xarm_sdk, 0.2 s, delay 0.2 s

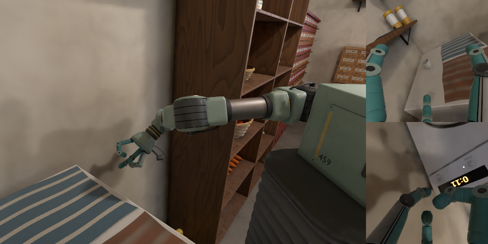R 616 -361 801, 71 35 -61, 21 71 67, 10, tips 0 1 147, 16 10 109, -17 9 108. L 459 303 1092, 83 -55 -7, -56 -83 -5, 142, tips 0 82 147, 71 -41 147, -71 -41 147. Camera 537 334 1274, -18 -90 -39, -98 17 6
right.set_servo_cartesian([615.8, -361.1, 800.5, 132.4, 25.6, 138.0])
right.set_gripper_position(58)
right.move_thumb(0.0, 0.5, 146.8)
right.move_index(16.4, 9.6, 108.8)
right.move_middle(-16.5, 9.4, 108.4)
left.set_servo_cartesian([459.3, 303.4, 1092.3, -146.4, -85.1, -67.4])
left.set_gripper_position(850)
left.move_thumb(0.0, 82.0, 146.6)
left.move_index(71.1, -41.1, 146.5)
left.move_middle(-71.1, -41.1, 146.5)

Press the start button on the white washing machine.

finish()
